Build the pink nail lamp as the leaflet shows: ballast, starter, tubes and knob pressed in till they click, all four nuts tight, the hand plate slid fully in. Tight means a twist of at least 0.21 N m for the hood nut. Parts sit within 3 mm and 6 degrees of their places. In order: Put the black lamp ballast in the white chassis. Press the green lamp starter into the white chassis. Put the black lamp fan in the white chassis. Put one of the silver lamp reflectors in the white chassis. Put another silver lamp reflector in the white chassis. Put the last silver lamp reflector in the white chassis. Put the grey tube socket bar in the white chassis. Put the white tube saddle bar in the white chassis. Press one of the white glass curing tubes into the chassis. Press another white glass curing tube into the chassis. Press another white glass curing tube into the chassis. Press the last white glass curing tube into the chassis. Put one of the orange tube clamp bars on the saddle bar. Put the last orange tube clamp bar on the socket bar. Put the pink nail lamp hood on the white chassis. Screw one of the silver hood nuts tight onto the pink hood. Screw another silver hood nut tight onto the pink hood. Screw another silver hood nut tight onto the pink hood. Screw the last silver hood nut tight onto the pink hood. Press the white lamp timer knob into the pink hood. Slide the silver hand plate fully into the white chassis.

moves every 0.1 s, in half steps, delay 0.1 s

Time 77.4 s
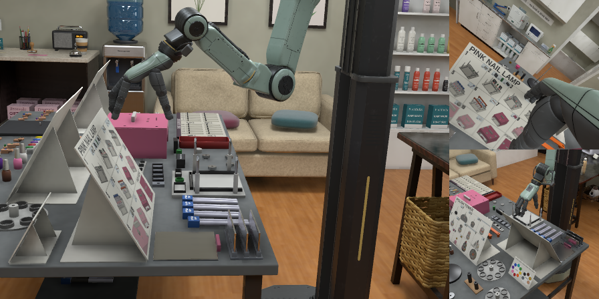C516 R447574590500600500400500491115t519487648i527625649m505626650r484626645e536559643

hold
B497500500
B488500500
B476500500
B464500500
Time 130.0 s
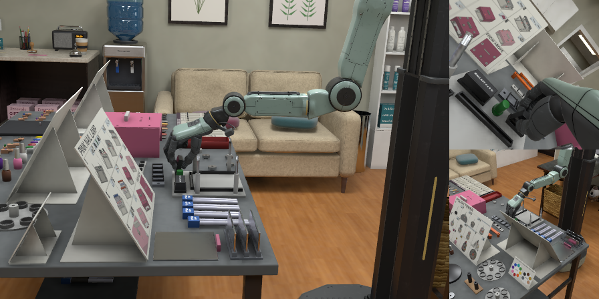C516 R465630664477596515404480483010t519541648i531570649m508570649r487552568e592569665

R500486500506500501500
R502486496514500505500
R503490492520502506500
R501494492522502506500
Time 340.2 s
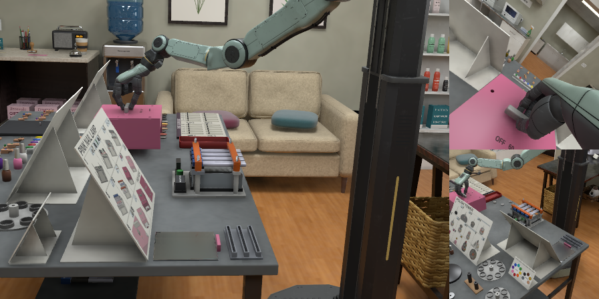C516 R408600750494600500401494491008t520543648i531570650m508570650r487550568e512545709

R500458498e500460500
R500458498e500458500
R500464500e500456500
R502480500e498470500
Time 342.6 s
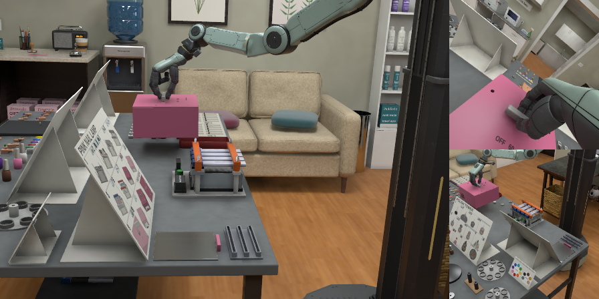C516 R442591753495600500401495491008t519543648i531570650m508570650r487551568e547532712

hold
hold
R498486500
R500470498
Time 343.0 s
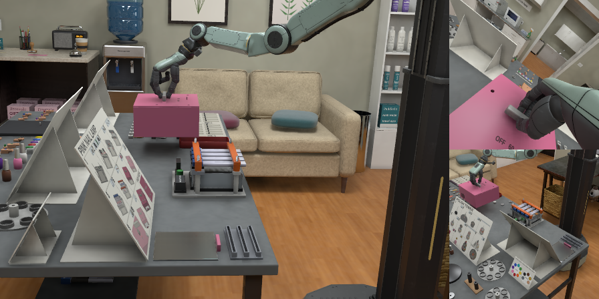C516 R443590753495600499401495491008t519543648i531570650m508570650r487551568e547532712

R507458493
R512460479
R518466460
R524472442
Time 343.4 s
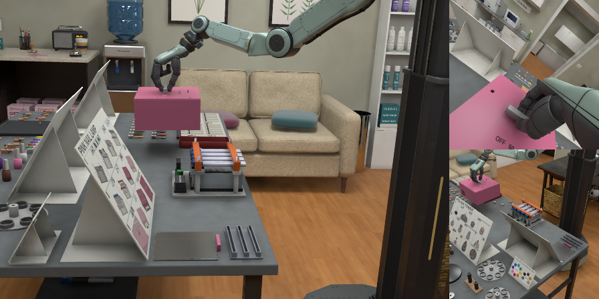C516 R444582750494600500401494491008t519543648i531570650m508570650r487551568e548535711

R529476428
R534476417
R539476409
R541478408
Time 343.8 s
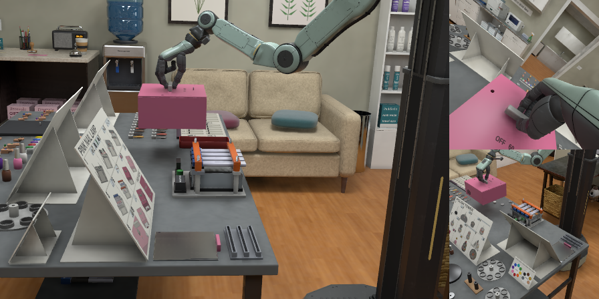C516 R451577733494600500401494491008t519543648i531570650m508570650r487551568e554546701

R539480405
R540482403498498498500
R542484404
R542486404
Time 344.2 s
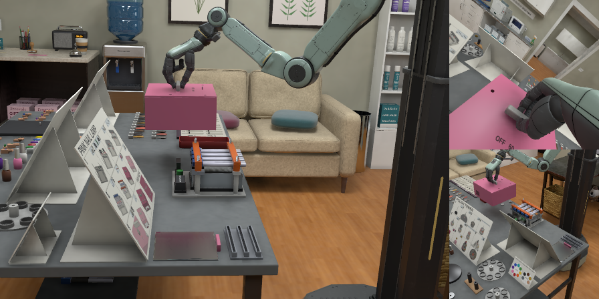C516 R460573712494600500401494491008t519543648i531570650m508570650r487551568e562556690

R542488404
R542488404
R540490403
R540494403
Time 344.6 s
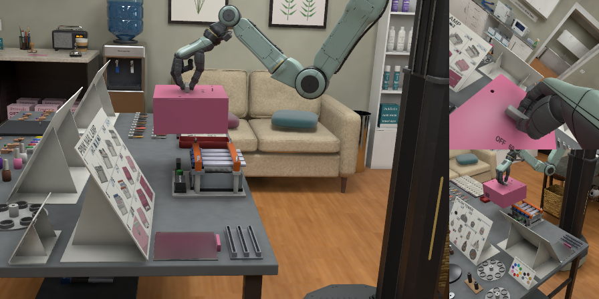C516 R469571691494600500401494491008t519543648i531570650m508570650r487551568e570563680

R542496404
R542496404500498498500
R539498405
R537500411
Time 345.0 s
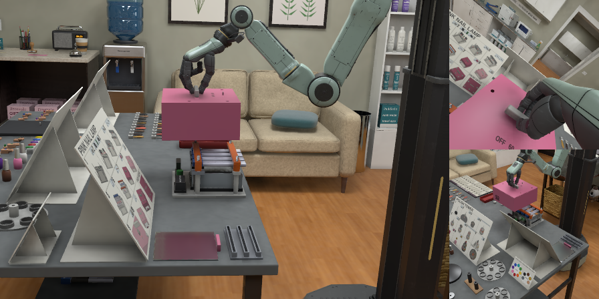C516 R478570669494600500401494490008t519543648i531570650m508570650r487551568e578567670

R534504423
R526510438
R518512458t503523491i498486494
R510514479
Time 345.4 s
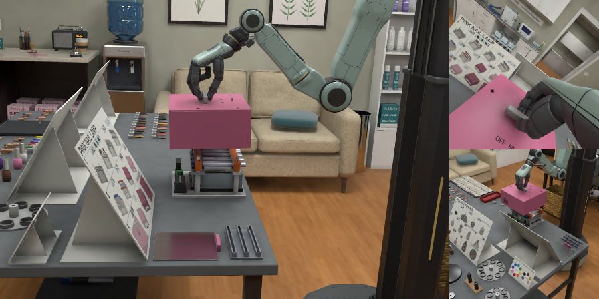C516 R485572653495600500401495490008t519543648i531570650m508570650r487551568e584570664

R505510492
R502504498
hold
hold
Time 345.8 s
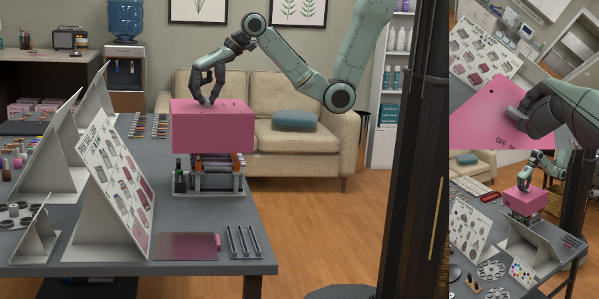C516 R486574651495600500401495490008t519542648i531569649m508570650r487551568e587571664

hold
hold
hold
hold
hold
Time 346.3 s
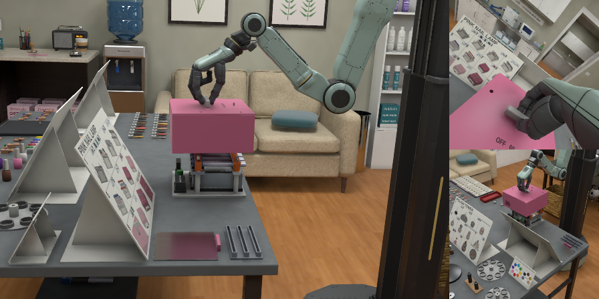C516 R486574651495600500401495490008t519542648i531569649m508570650r487551568e587570664

R500502498500502502500
R500508498502506502500
R502522498502506502500
R502536498
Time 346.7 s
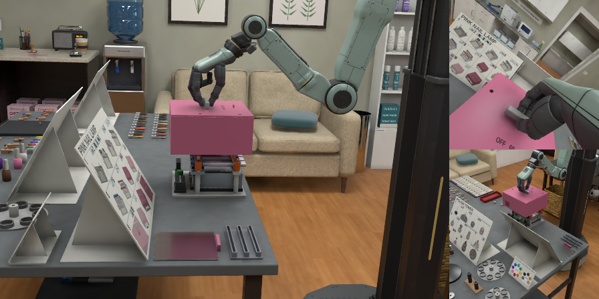C516 R486576651494600501400494493008t519542648i531569649m508570650r487551568e588571663

R502548500
R500552500
R500554500
R502552500
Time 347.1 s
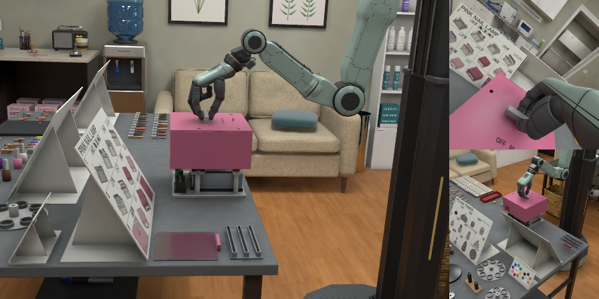C516 R486589651494600501400494493008t519542648i531569649m508570650r487551568e596573664

R502544500
R502538500
R500536500
R500534500t505524491i497487495m499488494
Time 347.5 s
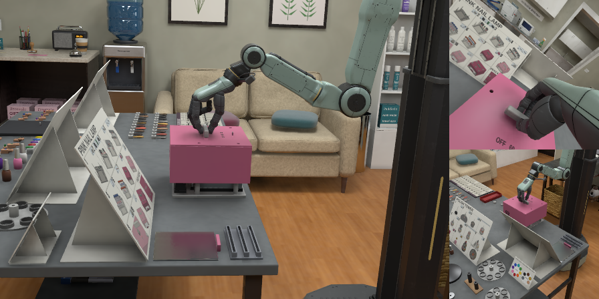C516 R486598651494600501400494493008t519542648i531569649m508570650r487551568e599573664

R502524500
R502514500
R500504500
hold
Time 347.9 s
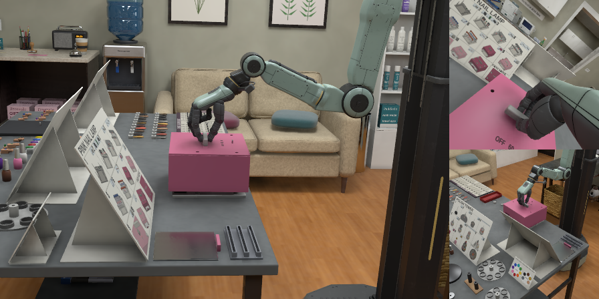C516 R486604651494600501400494493008t520542648i531569650m508570650r487551568e601574664

hold
hold
hold
hold
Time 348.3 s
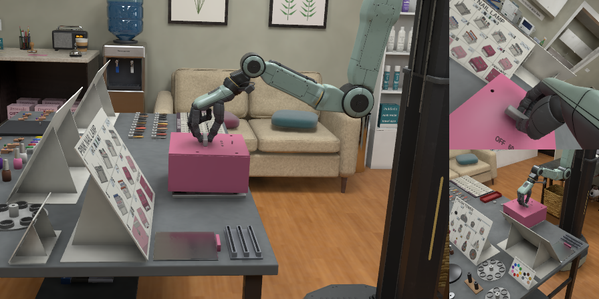C516 R486604651494600501400494493008t520542648i531569650m508570650r487551568e602574664

hold
hold
R500500502
R502502502500498500500
R502502502
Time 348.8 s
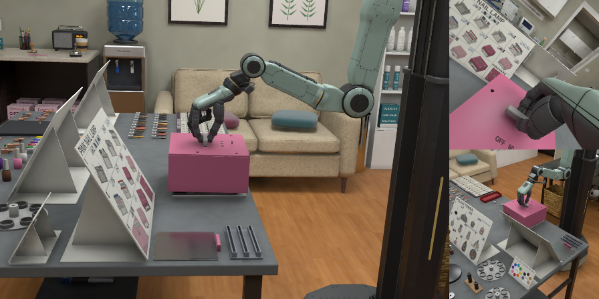C516 R486604651494600501400494493008t520542648i531569650m508570650r487551568e602574664

R500500502500498498500
R500502500
R500502500
R500502500
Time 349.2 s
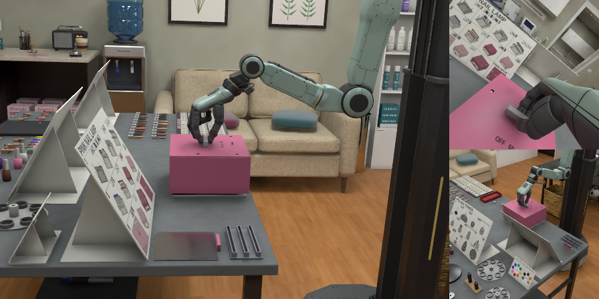C516 R486605651495600501400495492008t520542648i531569650m508570650r487551568e601573664

R500502500
R502502500
R502502500
R500500500
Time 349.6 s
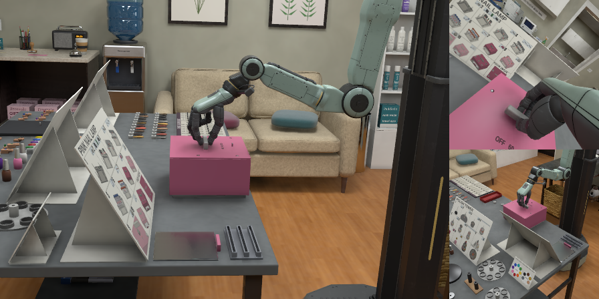C516 R486606651495600501400495492008t520542648i531569650m508570650r487551568e602574664

hold
hold
hold
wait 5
R502504500498498500500
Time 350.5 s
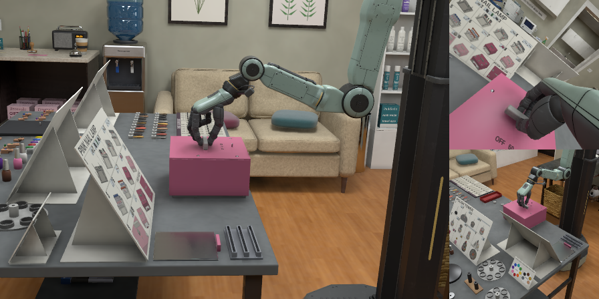C516 R486607651495600501400495492008t520542648i531569650m508570650r487551568e602574664

R502512500
R500512502
R500508500
R500502500
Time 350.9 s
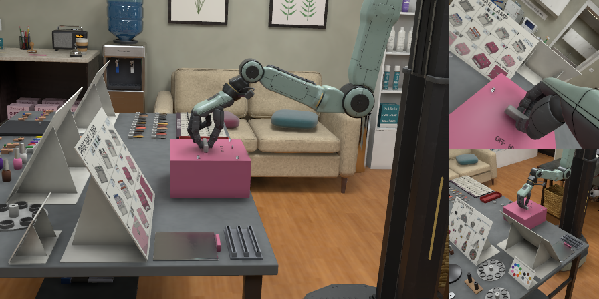C516 R486609652495600500401495491008t520542648i531569650m508570650r487551568e602574665

Rt503524492i497486495m499489495
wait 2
R502500500t502512496i499493497m500494497
Rt501500500i501500500m501500500
Rt500499500
R500500500i500501500m500501500
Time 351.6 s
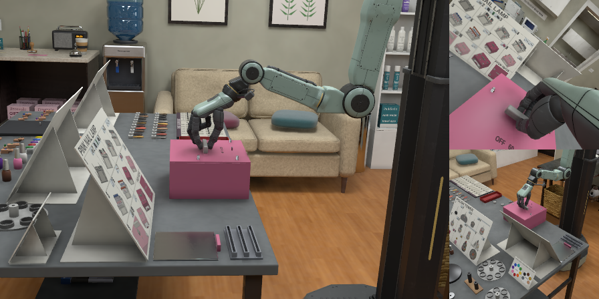C516 R486609651495600500401495491010t520542649i531570650m508571650r487551568e602574665

Rt500500499
Rt500499499i499501499m499501499
Rt500498499i500502499m499502499
Ri500502500
Rt500497500i500503500m500503500r500500501
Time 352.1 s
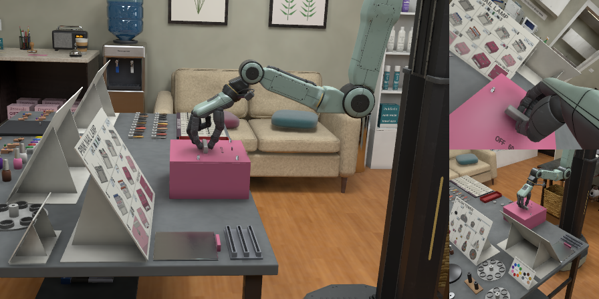C516 R486610651495600500401495491015t520539648i531573649m507573649r487551568e602574665

R500498500r500498505
R500490500r500497508
R500480500i500501501r500498508
R500472500r500499506
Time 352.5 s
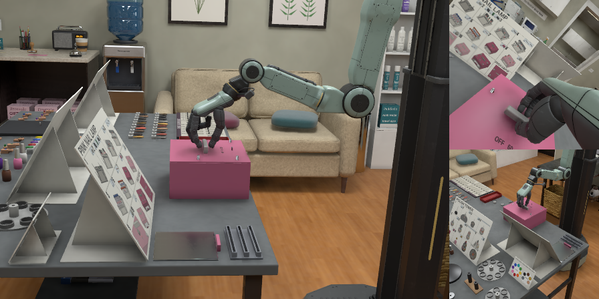C516 R486608651495600500401495491019t519537648i531575649m508575649r487549574e602574665

R500470500r500500504
R500476500
R500486500
R500492500
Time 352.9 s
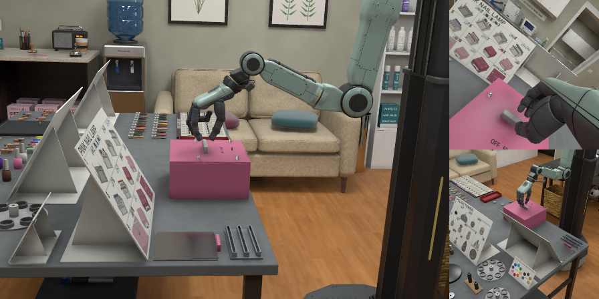C516 R486603651495600500401495491020t519536648i531576650m508575649r487548579e601573664

hold
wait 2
Rt500499501i500503501m501501501
Rt500489503i500515503m501508502r500499506
Rt500473503i499528502m500524503r499503531
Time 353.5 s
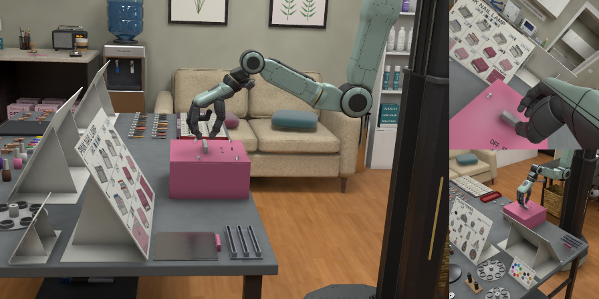C516 R486602651495600500401495491021t519536648i531576651m508576650r487548579e600573664

Rt500459500i498540499m498532503r497534560
Rt501466497i496530497m497533500r496566556
Rt500477496i497519496m497528497r499566531
Ri498507498r501540506
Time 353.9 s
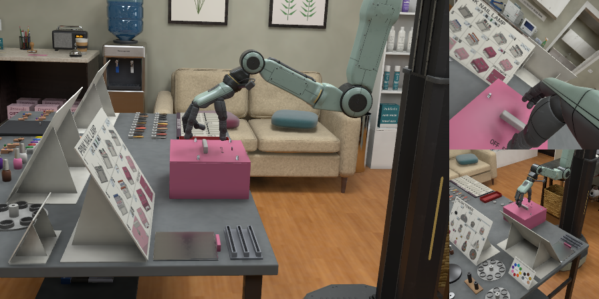C516 R486602651495600500401495491097t520497650i529618651m507609653r484580641e600573664

Ri500506498r501520498
hold
hold
hold
